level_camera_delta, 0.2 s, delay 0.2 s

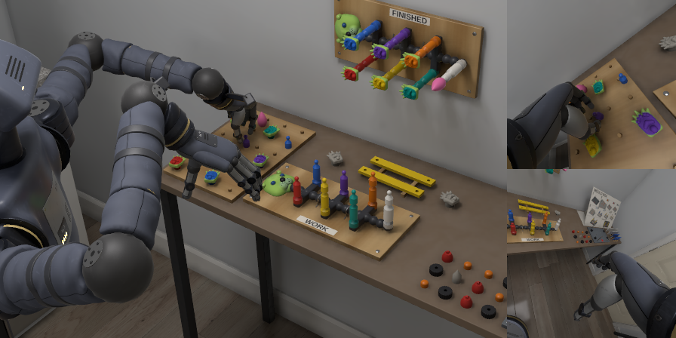R -117 881 1168, 0 100 0, 100 0 5, 96, tips 15 -12 123, 21 106 124, 4 106 125, -13 107 122, -28 104 102. L -99 1157 1759, 0 100 0, -56 0 -83, 15, tips 14 -25 124, 15 -68 125, 7 -44 74, -10 -40 66, -22 -39 59. Base. Camera 1205, -4 58 81, 100 7 0

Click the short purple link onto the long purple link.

R500500500 L500516500500500500493t501495500i500506500m500500500r500500500l500500500 B500500500
